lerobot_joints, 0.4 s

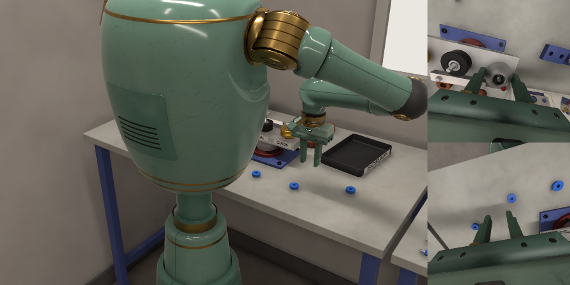R joints 53 50 -90 122 81 -94 104, 297 -196 111, 0 0 -100, 0 100 0, 32. L joints 68 29 -92 94 96 -94 95, 424 123 135, 0 0 -100, 0 100 0, 56. Torso joints 500. Base. Camera -816 -722 798, 70 55 -46, 61 -79 -3
{"right_j1.pos": 53.3, "right_j2.pos": 49.6, "right_j3.pos": -90.2, "right_j4.pos": 121.6, "right_j5.pos": 81.4, "right_j6.pos": -94.3, "right_j7.pos": 103.9, "right_grip.pos": 29, "left_j1.pos": 67.5, "left_j2.pos": 29.5, "left_j3.pos": -92.0, "left_j4.pos": 94.2, "left_j5.pos": 95.5, "left_j6.pos": -93.6, "left_j7.pos": 95.4, "left_grip.pos": 51, "t1.pos": 500.5, "forward.pos": 0.0, "left.pos": 0.0, "turn_left.pos": 0.0}

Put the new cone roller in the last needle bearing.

{"right_j1.pos": 53.3, "right_j2.pos": 49.6, "right_j3.pos": -90.2, "right_j4.pos": 121.6, "right_j5.pos": 81.3, "right_j6.pos": -94.3, "right_j7.pos": 104.0, "right_grip.pos": 29, "left_j1.pos": 65.4, "left_j2.pos": 28.6, "left_j3.pos": -92.2, "left_j4.pos": 91.6, "left_j5.pos": 93.1, "left_j6.pos": -91.5, "left_j7.pos": 93.5, "left_grip.pos": 63, "t1.pos": 500.5, "forward.pos": 0.0, "left.pos": 0.0, "turn_left.pos": 0.0}
